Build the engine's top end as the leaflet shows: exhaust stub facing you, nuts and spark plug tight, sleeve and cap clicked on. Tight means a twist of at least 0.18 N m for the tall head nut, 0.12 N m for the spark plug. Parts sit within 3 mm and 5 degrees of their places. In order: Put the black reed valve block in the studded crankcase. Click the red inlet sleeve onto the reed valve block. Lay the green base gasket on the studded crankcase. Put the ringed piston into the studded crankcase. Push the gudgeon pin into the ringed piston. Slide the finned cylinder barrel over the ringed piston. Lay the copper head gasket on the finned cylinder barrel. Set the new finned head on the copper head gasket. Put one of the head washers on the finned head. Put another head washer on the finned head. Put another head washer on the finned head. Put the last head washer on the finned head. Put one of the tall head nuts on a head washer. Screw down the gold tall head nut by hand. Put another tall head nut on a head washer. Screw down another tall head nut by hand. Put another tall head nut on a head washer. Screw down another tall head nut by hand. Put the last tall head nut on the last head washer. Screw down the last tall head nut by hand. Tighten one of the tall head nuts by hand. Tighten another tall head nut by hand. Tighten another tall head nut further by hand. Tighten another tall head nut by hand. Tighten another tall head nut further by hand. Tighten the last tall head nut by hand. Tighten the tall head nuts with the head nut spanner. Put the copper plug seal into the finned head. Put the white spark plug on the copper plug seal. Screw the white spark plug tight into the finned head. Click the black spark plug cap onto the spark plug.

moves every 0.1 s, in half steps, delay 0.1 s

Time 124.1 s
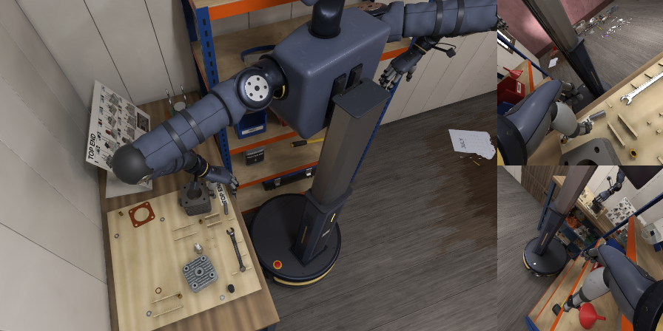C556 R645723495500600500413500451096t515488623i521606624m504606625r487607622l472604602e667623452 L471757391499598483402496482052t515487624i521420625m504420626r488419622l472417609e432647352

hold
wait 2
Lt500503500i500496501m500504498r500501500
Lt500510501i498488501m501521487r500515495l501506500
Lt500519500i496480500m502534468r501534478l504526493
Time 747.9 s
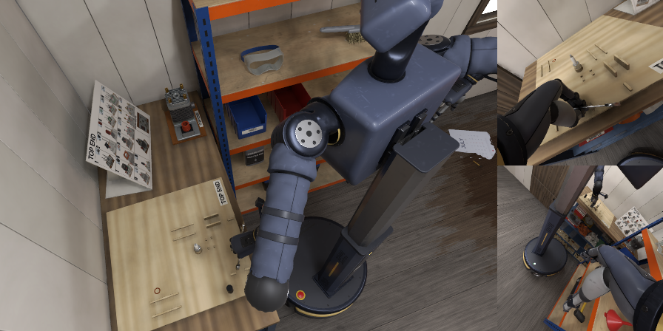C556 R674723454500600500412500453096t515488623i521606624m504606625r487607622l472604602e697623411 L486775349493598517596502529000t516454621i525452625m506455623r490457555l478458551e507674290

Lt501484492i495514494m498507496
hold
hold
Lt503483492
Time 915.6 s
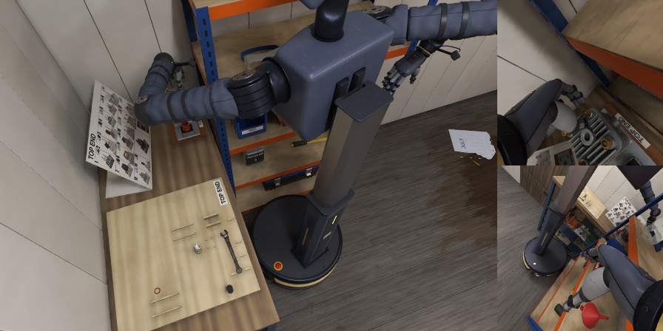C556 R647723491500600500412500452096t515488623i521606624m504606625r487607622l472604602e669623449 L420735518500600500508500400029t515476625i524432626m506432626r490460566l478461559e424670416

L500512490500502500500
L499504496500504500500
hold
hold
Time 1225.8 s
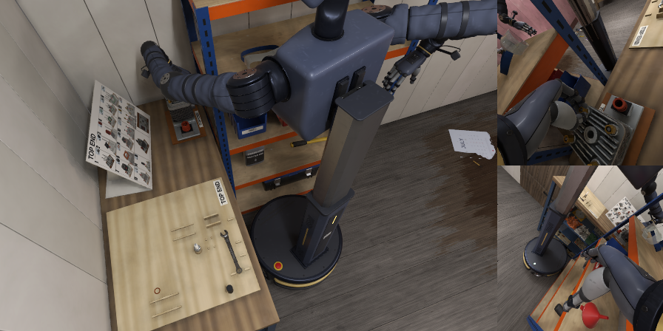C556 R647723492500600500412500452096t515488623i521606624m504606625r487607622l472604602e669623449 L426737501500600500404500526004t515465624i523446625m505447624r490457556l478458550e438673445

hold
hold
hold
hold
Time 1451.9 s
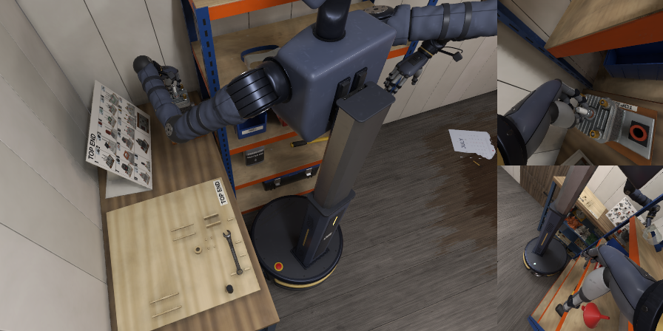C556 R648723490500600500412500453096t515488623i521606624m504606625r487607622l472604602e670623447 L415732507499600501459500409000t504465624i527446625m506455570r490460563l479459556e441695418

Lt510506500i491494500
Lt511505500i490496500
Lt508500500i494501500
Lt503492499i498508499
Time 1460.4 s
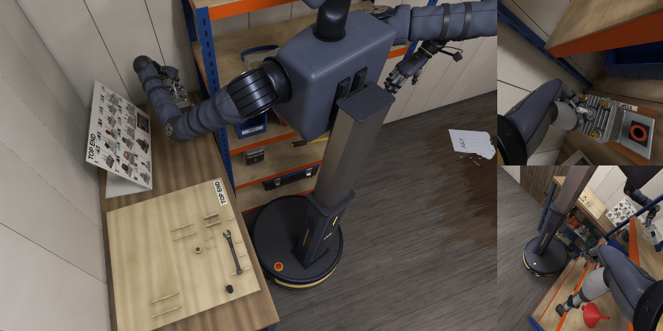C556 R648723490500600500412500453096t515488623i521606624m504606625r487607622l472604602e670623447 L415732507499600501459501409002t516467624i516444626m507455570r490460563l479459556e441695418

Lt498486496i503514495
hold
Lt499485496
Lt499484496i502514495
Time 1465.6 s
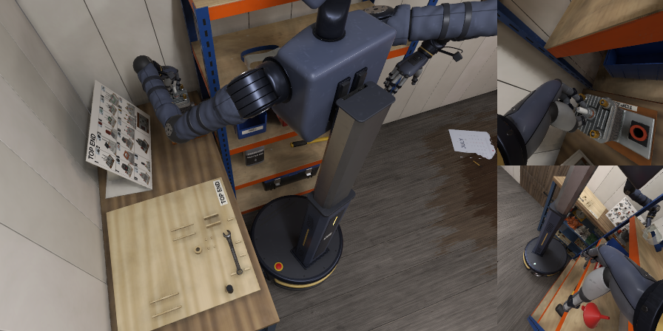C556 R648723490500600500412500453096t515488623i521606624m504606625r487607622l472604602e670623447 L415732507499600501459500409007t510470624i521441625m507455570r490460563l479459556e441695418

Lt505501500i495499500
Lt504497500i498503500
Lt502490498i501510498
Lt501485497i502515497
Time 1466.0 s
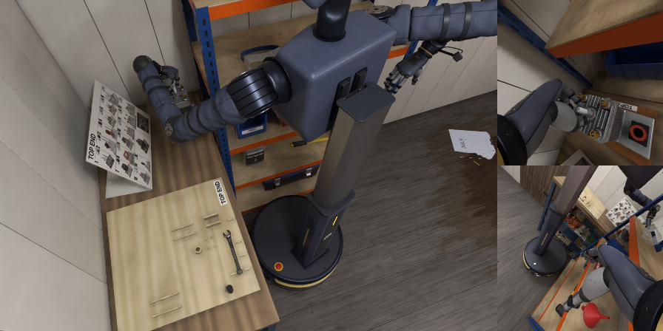C556 R648723490500600500412500453096t515488623i521606624m504606625r487607622l472604602e670623447 L415732507499600501459500409006t516469624i516441626m507455570r490460563l479459556e441694418

Lt497486497i502515496
hold
hold
hold
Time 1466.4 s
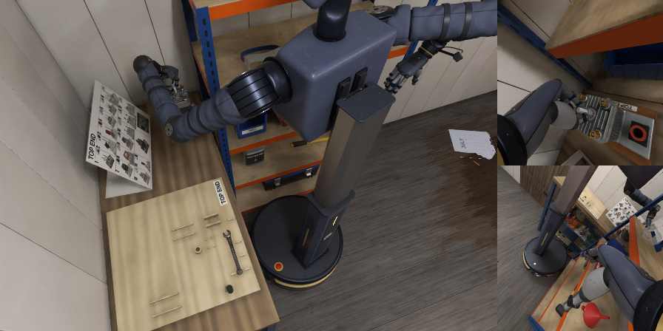C556 R649723490500600500412500453096t515488623i521606624m504606625r487607622l472604602e670623447 L416732507499600501459501409001t515466625i516444626m507455570r490460563l479459556e441694418

hold
Lt499487496i503514495
hold
hold
Lt499486496
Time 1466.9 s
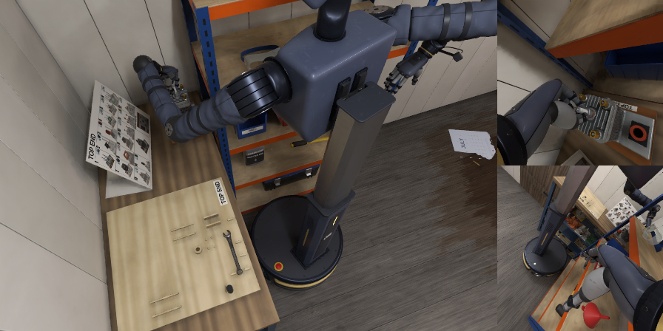C556 R649723490500600500412500453096t515488623i521606624m504606625r487607622l472604602e670623447 L416732507499600501459501409001t515466625i518444626m507455570r490460563l479459556e441694418

Lt498500500i501500500
Lt497503500i501497500
Lt497504499i502496499
Li500497499
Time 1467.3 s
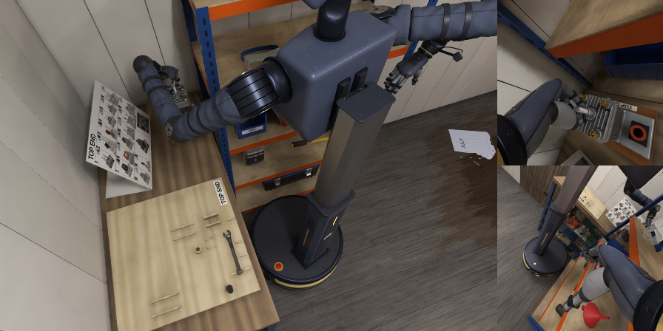C556 R648723490500600500412500453096t515488623i521606624m504606625r487607622l472604602e670623447 L415732507499600501459500409004t513468625i519442626m507455570r490460563l479459556e441694418

Lt501503500i499497500
Lt503502500i497498500
Lt504501500i497499500
Lt503498500i498502500
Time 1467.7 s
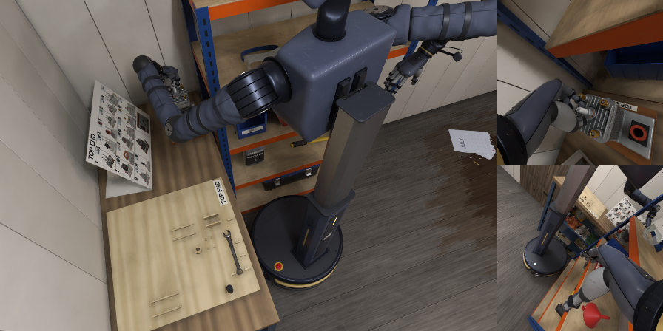C556 R648723490500600500412500453096t515488623i521606624m504606625r487607622l472604602e670623447 L415732507499600501459500409009t514471624i517439626m507455570r490460563l479459556e441694418

Lt502493499i500507499
Lt501486497i502514497
Lt500485496i502515496
Lt497487497i502514496
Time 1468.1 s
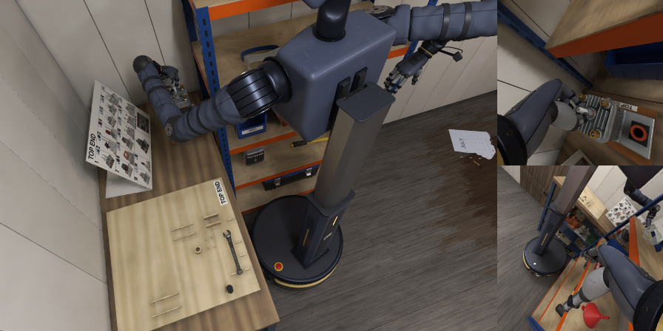C556 R648723490500600500412500453096t515488623i521606624m504606625r487607622l472604602e670623447 L415732507499600501459500409002t517467624i516443625m507455570r490460563l479459556e441694418

hold
hold
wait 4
Lt499487496i503514495
hold
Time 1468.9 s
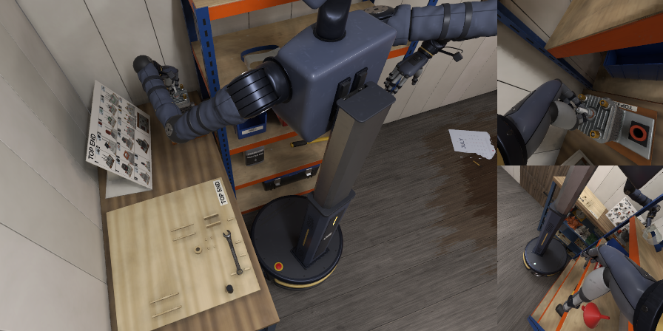C556 R649723490500600500412500453096t515488623i521606624m504606625r487607622l472604602e670623447 L416732507499600501459501409001t515466624i516444626m507455570r490460563l479459556e441695418

Lt499502500i500499500
Lt499505500i500495500
hold
L500500500t500503500i500497500
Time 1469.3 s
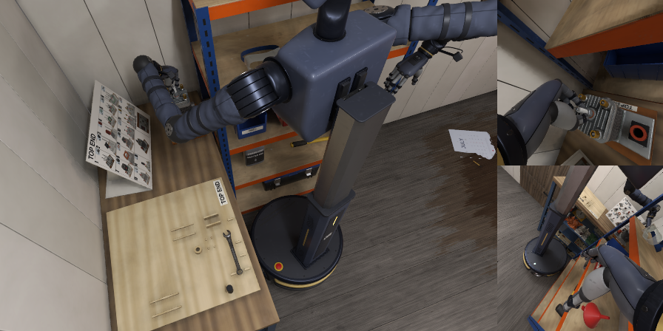C556 R648723490500600500412500453096t515488623i521606624m504606625r487607622l472604602e670623447 L415732507499600501459501409005t515468624i517442626m507455570r490460563l479459556e441694418

Lt501501500i498499500
L500498500t502501500
Lt502499500i499501500
Lt501495499i500505499
Lt501489498i502511498
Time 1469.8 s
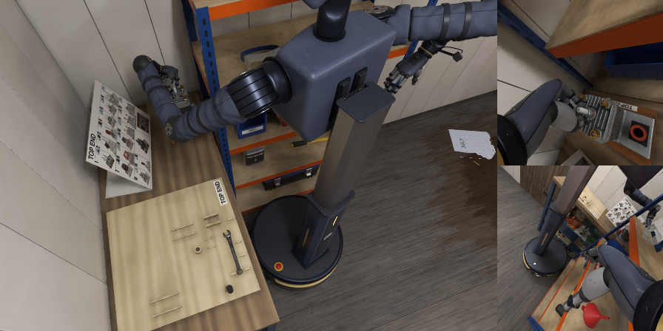C556 R648723490500600500412500453096t515488623i521606624m504606625r487607622l472604602e670623447 L415732507499600501459500409009t516471624i516440626m507455570r490460563l479459556e440694418

Lt501485497i503515496
Lt497487497i502514496
hold
hold
hold
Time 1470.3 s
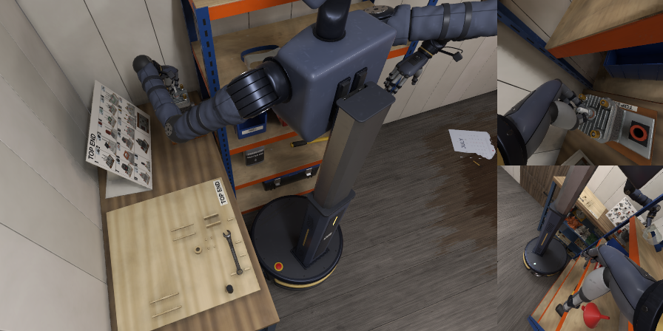C556 R648723490500600500412500453096t515488623i521606624m504606625r487607622l472604602e670623447 L416731507500600501459501409001t515466624i516444626m507455570r490460563l479459556e440694418

Li503514495
Lt499487496
hold
hold
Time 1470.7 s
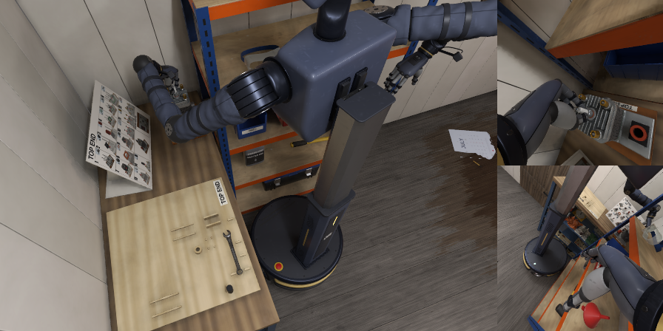C556 R648723490500600500412500453096t515488623i521606624m504606625r487607622l472604602e670623447 L415731507499600501459501409001t515466624i517444626m507455570r490460563l479459556e440694418

hold
Lt502488496i500512495
Lt502495498i500505497
Lt501503499i500497499
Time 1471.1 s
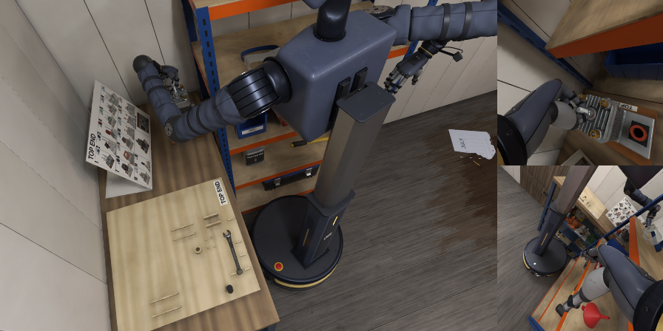C556 R649723490500600500412500453096t515488623i521606624m504606625r487607622l472604602e670623447 L416731507499600501459501409001t514466624i517444626m507455570r490460563l479459556e440694418

Lt500505500i500495500
hold
hold
hold
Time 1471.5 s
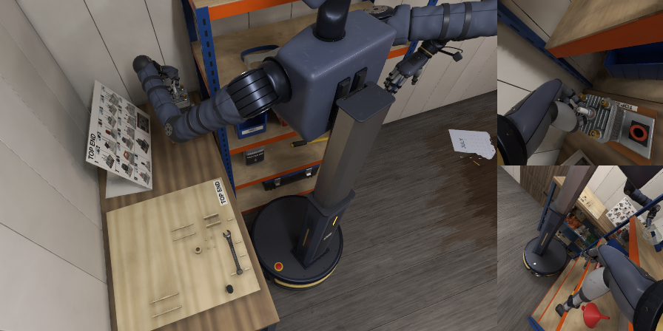C556 R648723490500600500412500453096t515488623i521606624m504606625r487607622l472604602e670623447 L415732507499600501459500409008t515470624i516440626m507455570r490460563l479459556e440694418

hold
Lt500499500
Lt500498500i499498500m500501503r500500502l500500502
Lm500501504
Lr500500502
Lr500500502l500501501
hold
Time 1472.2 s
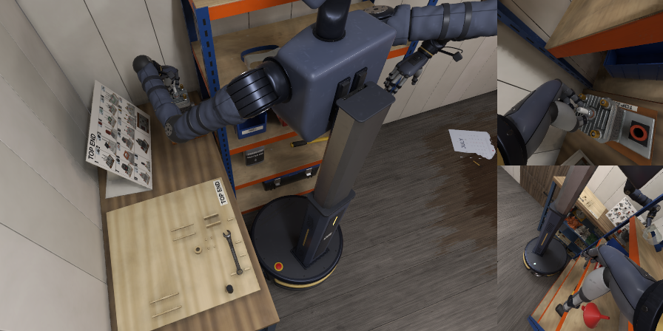C556 R648723490500600500412500453096t515488623i521606624m504606625r487607622l472604602e670623447 L415732507499600501459500409007t515469624i515437626m507456574r490460565l479460558e440694418

Ll500501501
hold
Ll500500501
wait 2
Le486488493
Le472474484
Le467466481
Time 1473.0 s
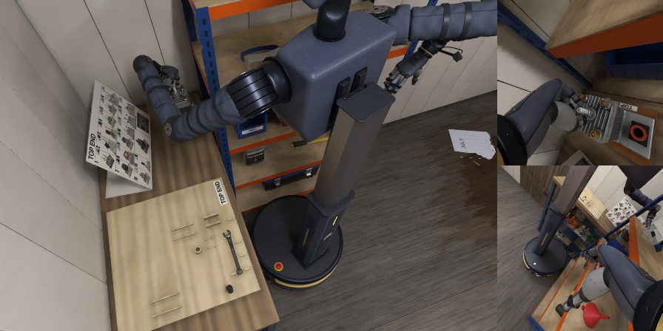C556 R648723490500600500412500453096t515488623i521606624m504606625r487607622l472604602e670623447 L416732507499600501459500409007t515469624i515437626m507456574r490460566l478461559e439693418

Le467464483
Le468462485
Le472464486
Le473462490
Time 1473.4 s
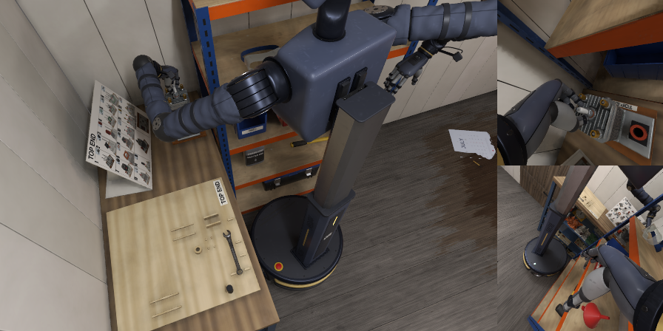C556 R648723490500600500412500453096t515488623i521606624m504606625r487607622l472604602e670623447 L415732507499600500459500409007t515469624i515437626m507456574r490460566l478461559e432686413

Le476462493
Le478462495
Le481464498
hold
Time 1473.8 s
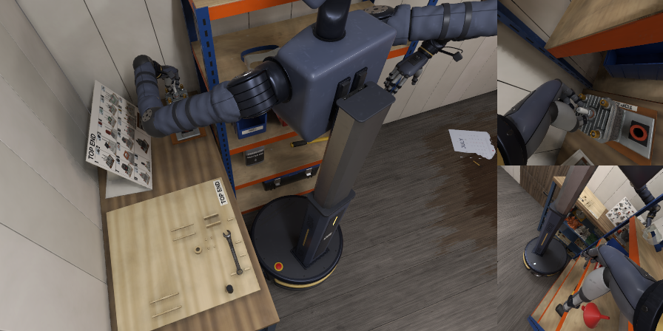C556 R648723490500600500412500453096t515488623i521606624m504606625r487607622l472604602e670623447 L415732507499600501459500409007t515469624i515437626m507456574r490460566l478461559e427677411

hold
hold
Lt500502500i500498500
hold
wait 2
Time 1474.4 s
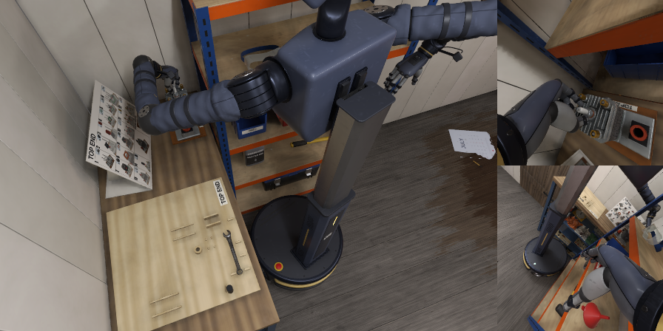C556 R648723490500600500412500453096t515488623i521606624m504606625r487607622l472604602e670623447 L415732507500600501459500409009t515471624i515436626m507456574r490460566l478461559e426675411

L500500500500492500500
L500502500498462499500
L500502498498432499500
L500500498500418500500e507524461
L501498498502416500500e525554476
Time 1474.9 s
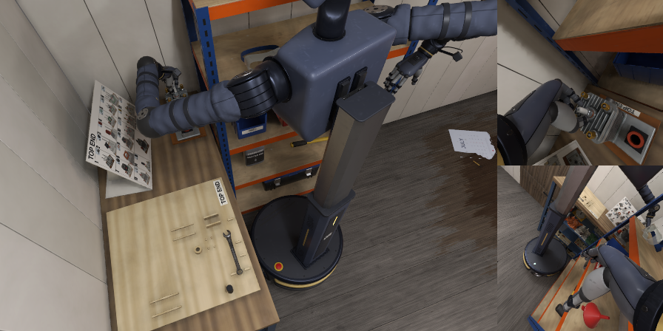C556 R648723490500600500412500453096t515488623i521606624m504606625r487607622l472604602e670623447 L415732507500600499477499403010t515471624i515436626m507456574r490460566l478461559e425675407

L500500500500412500500
L498500500500410500500
L499500502500412502500
L498500500500416500500
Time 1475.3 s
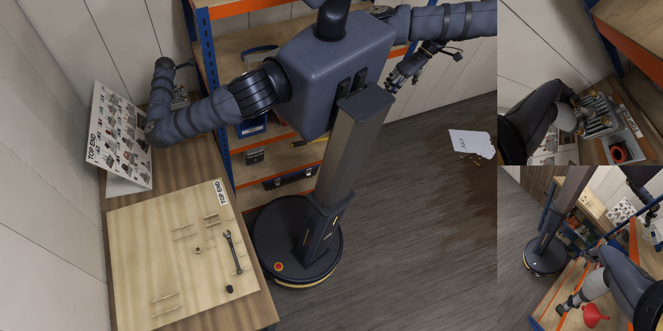C556 R648723490500600500412500453096t515488623i521606624m504606625r487607622l472604602e670623447 L415732507501600500547500412010t515471624i515436626m507456574r490460566l478461559e430684405

L500500498500442500500
hold
L500500498
L500500500498500500500
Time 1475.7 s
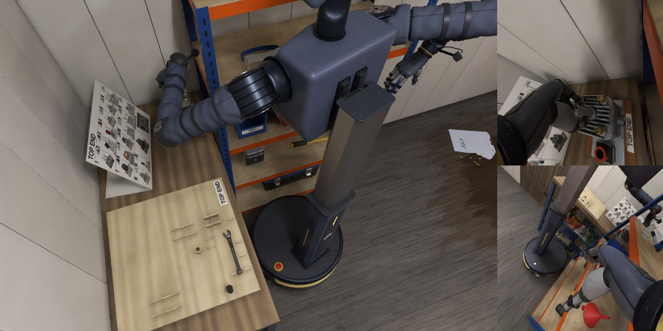C556 R649723490500600500412500453096t515488623i521606624m504606625r487607622l472604602e670623447 L415732507501600501579500438010t515471624i515436626m507456574r490460566l478461559e434689409

hold
Lt500496500i500504500
L500500500t500495500i500506500
Lt500495500i500506500
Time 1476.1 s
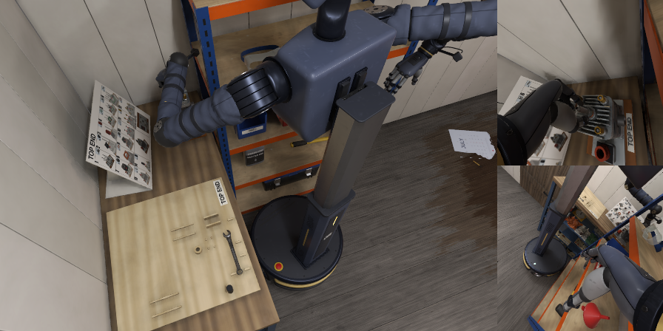C556 R648723490500600500412500453096t515488623i521606624m504606625r487607622l472604602e670623447 L415732507500600500579500438009t515471624i515436626m507456574r490460566l478461559e434689410

Lt500496500i501506500
Lt500496500i501507500
Lt501498499i501505498
Lt501493497i502509496m500500498r500499498l500500498
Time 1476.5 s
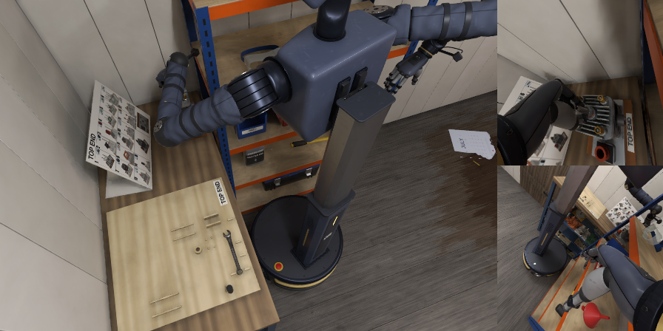C556 R648723490500600500412500453096t515488623i521606624m504606625r487607622l472604602e670623447 L415732507500600500579500438002t515466625i516442627m507456574r490460566l478461559e434689410

Lt501489496i502512495m500500497r500500497
L500500500500506500500m500500497r500500497l501500497
L502500500500542500500m500500497r500500497
L502500501500584500500m500500497r500500497l501499498
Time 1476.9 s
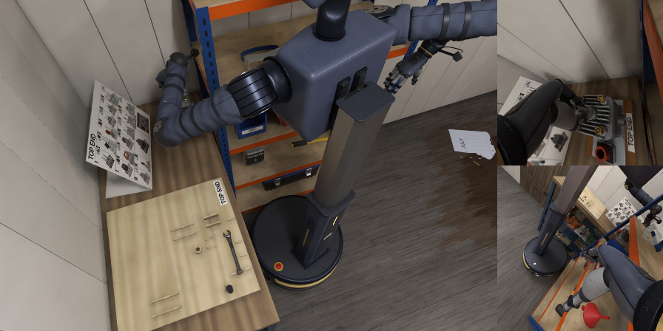C556 R648723490500600500412500453096t515488623i521606624m504606625r487607622l472604602e670623447 L415732507500600500578500437001t515466624i516443626m507456572r490460564l479460557e434689410

L502500500500596500500m500500497r500500497l500499498e468456468
L502500500501590498500
L502500500501584498500m500500497r500500497l500500498
L502500500500584500500
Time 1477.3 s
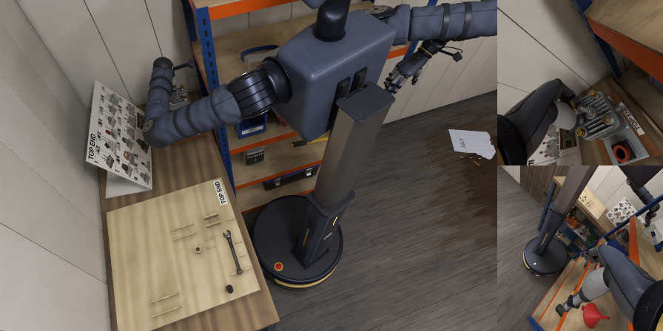C556 R648723490500600500412500453096t515488623i521606624m504606625r487607622l472604602e670623447 L415732507500600499525499403001t515465624i516443626m507456568r490460560l479460555e428681404

L502500500500584500500m500500497r500499497l500499498
L502500500500586498500
L502500500500592498500m500500497l500499498
L502500500500598500500m500499498r499499499
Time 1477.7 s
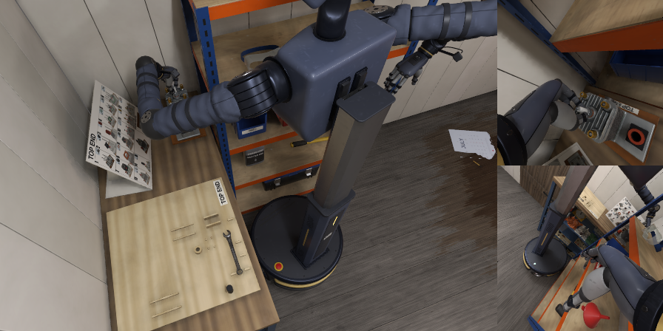C556 R648723490500600500412500453096t515488623i521606624m504606625r487607622l472604602e670623447 L415732507500600499471499404001t515465624i516443626m507456565r490459557l479459552e428678411

L504500499500594500500
L504500499500588500500
L504500499500578500500r500498499
L501500498500546500500
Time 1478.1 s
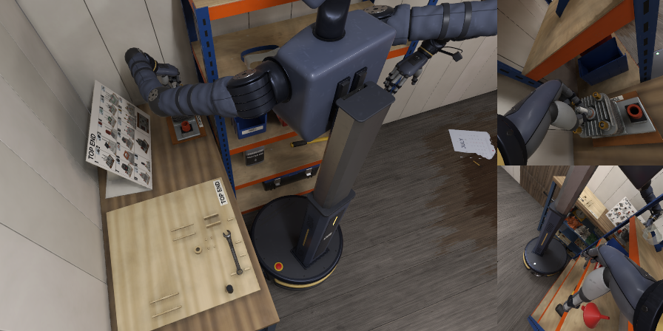C556 R648723490500600500412500453096t515488623i521606624m504606625r487607622l472604602e670623447 L416732507500600500412500452002t516466624i516443626m507455563r490458556l478458551e432673432

L501500498
L501500498499502502500
hold
hold
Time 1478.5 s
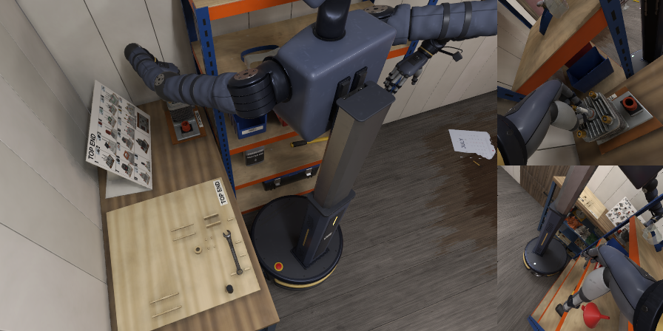C556 R648723490500600500412500453096t515488623i521606624m504606625r487607622l472604602e670623447 L416732507500600500404500471002t516467624i516444626m507455563r490457556l478458551e435670441

hold
hold
hold
Lt499489497i502510496
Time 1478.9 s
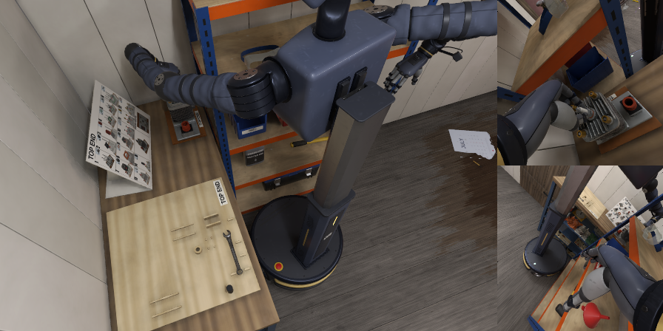C556 R648723490500600500412500453096t515488623i521606624m504606625r487607622l472604602e670623447 L416732507500600500404500471002t516467624i516444626m507455563r490457556l478458551e435670441

Lt500495499i501505499
Lt500501500i500499500
Lt500501500i499498500
Lt500503500i499497500
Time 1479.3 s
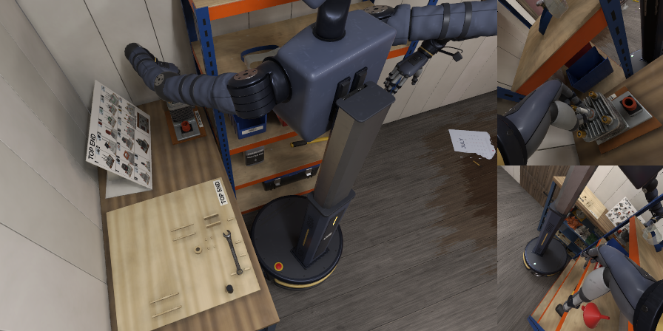C556 R648723490500600500412500453096t515488623i521606624m504606625r487607622l472604602e670623447 L416732507500600500404500471004t516468624i516443626m507455563r490457556l478458551e435670441

Lt500503500i499496500
Lt500505500i499493500m500501503r500502502l500501502
Lt500502500m500502504r500501504l500501503
Lt500499500m500501507r500502507l501503504
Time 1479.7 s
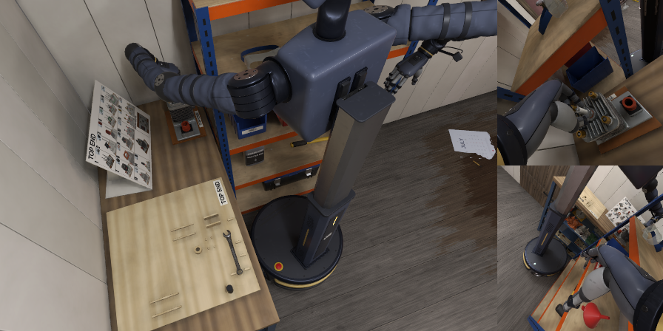C556 R648723490500600500412500453096t515488623i521606624m504606625r487607622l472604602e670623447 L416732507500600500404500471011t515473624i515437626m507456565r490458557l478459552e435670441

Ll501501505
Lt500499500m499499504r500500504
L498500500500478500500m499500502r500500502l500500503
L498500499500446500500m500500502r500500502
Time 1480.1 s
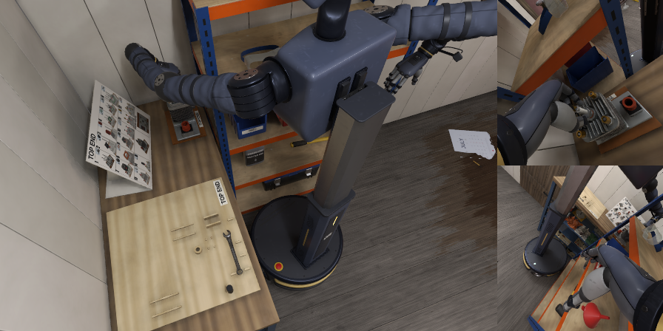C556 R648723490500600500412500453096t515488623i521606624m504606625r487607622l472604602e670623447 L416732507500600500405500469011t515471624i515435626m506456571r490459563l479460557e435670441

L495500495500424500500m500500502l500500502e467536393
L495500495502410500500m500500502r500501501
L497500497502402500500m500500502r500501501
L500498500502402500500
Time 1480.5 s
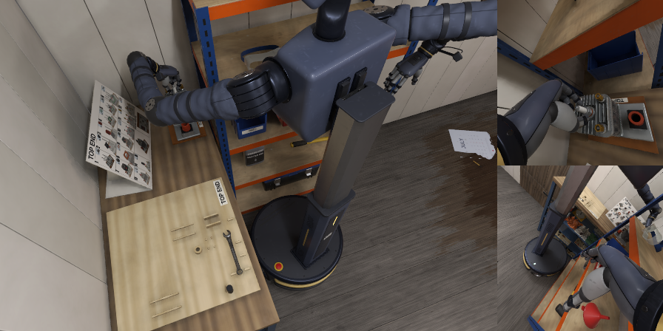C556 R648723490500600500412500453096t515488623i521606624m504606625r487607622l472604602e670623447 L415732506500600499438499421010t515471624i515435626m506457573r490460565l478461559e429677421

L502498501502406500500
L503500503502410500500e513534450
L502500501502408500500e539570472
L498500499500404500500e550576492
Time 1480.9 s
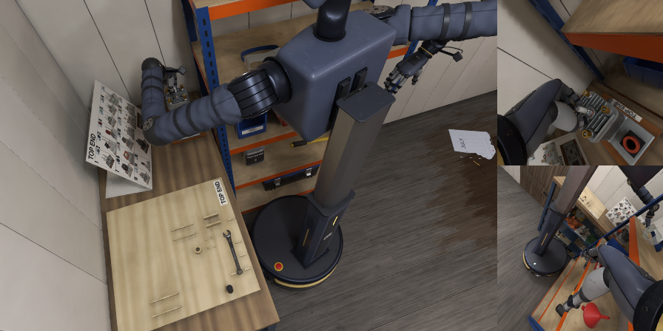C556 R648723490500600500412500453096t515488623i521606624m504606625r487607622l472604602e670623447 L415732506501600499503499400010t515471624i515435626m506457574r490460566l478461560e429681406

L496500499500398502500
L498500500500390502500
L498500500500410502500
L500500500499454502500
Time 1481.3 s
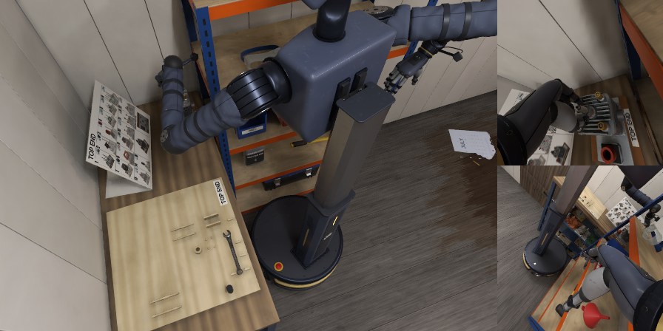C556 R648723490500600500412500453096t515488623i521606624m504606625r487607622l472604602e670623447 L415732506501600501571500430010t515471624i515435626m506457574r490460566l478461560e438695408

hold
hold
L498500499
hold
